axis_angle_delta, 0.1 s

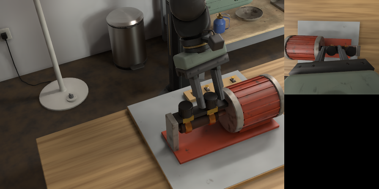R 723 -345 138, 40 5 -91, 12 -99 0, 41. Camera 1266 -674 706, -72 22 -65, 36 93 -8

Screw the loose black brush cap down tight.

position: 0.0 0.0 0.0; rotation: 0.00 0.00 -1.00 28.0; gripper: 3.0
